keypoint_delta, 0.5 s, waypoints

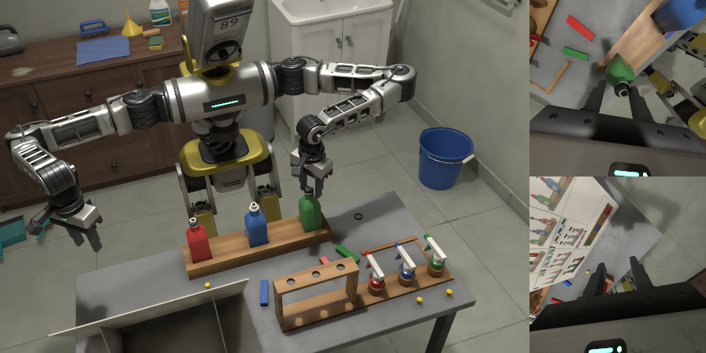R -469 820 708, 1 100 0, -92 1 39, 42. L 74 912 952, 0 100 0, -74 0 68, 42. Base. Camera 1101, -4 67 74, 100 6 0

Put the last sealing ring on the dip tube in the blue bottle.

R500500500 L529469511492500499508500502 B500500500
